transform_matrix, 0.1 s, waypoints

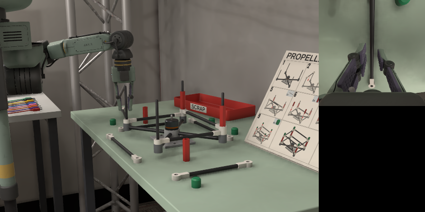R 605 18 47, 0 0 -100, -90 44 0, 24. Base. Camera -239 -1395 389, 57 80 -21, 81 -58 -3
matrix: -0.436 -0.900 0.003 0.605 -0.900 0.436 -0.004 0.018 0.003 -0.004 -1.000 0.047; gripper: 0.024
base: 0.000 0.000 0.000

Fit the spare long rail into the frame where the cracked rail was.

matrix: -0.436 -0.900 0.002 0.606 -0.900 0.436 -0.004 0.019 0.003 -0.004 -1.000 0.025
